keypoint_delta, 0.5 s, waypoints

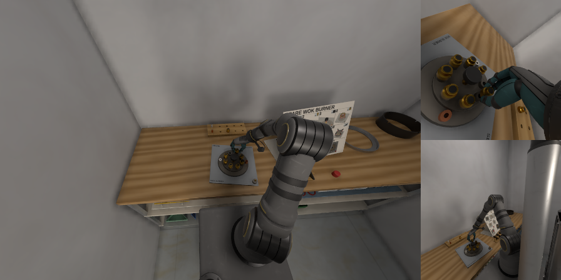R 148 626 456, 0 100 0, -96 0 27, 15, tips 13 26 104, 20 54 105, 5 53 105. Base. Camera 694, 0 76 65, 100 0 0

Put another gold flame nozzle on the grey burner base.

R503514500483500503511499495t501516495i499492497m500493497 B500500500
